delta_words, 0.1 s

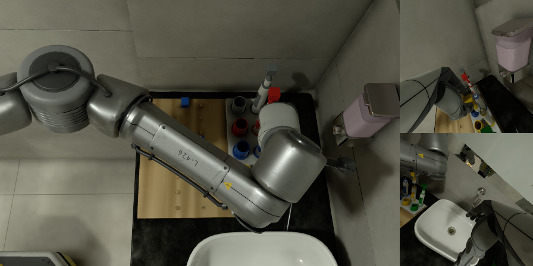R -3 538 -75, 0 100 0, 100 0 0, 104, tips 9 -10 133, 25 112 135, 7 113 135, -11 113 131. L 190 656 266, 17 99 2, 2 2 -100, 6, tips 16 -35 134, 17 -65 135, 7 -49 68, -12 -47 60. Camera 926, 4 92 39, 100 -5 0

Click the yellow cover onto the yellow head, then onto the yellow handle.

R right 0 tipaway 0 L right 7 down 7 tipaway 0 close 6t505464483i507536481m500500500r500501500
